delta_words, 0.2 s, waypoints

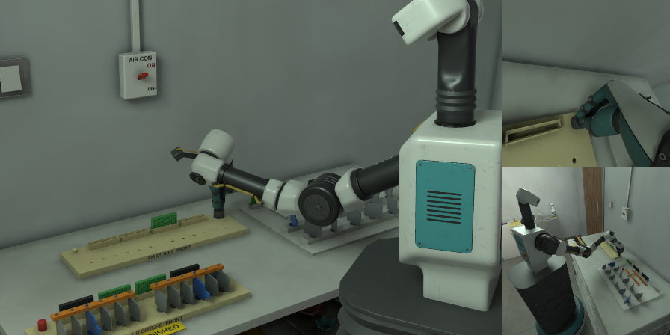R -69 771 1773, 2 100 2, 9 -2 100, 0, tips 14 43 123, 23 49 125, 5 49 125, -10 43 56, -22 41 51. Base. Camera 822, 1 35 94, 100 -2 0

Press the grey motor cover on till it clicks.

R right 1 down 3 near 1 tipaway 0t502509497i499497498m500498498r500500500l500500500 B500500500
